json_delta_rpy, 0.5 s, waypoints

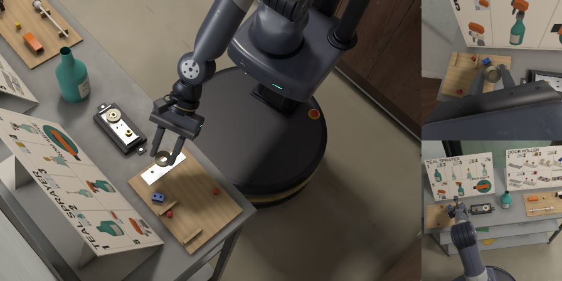R 581 3 883, 65 11 -75, 17 -98 1, 37. Camera 985 327 1917, -43 -22 -88, -59 81 8

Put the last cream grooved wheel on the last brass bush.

{"arm": {"position": {"x": -22.7, "y": -109.1, "z": -18.2}, "rotation": {"roll": -1.3, "pitch": 1.4, "yaw": 22.3}, "grip": 0.24}}
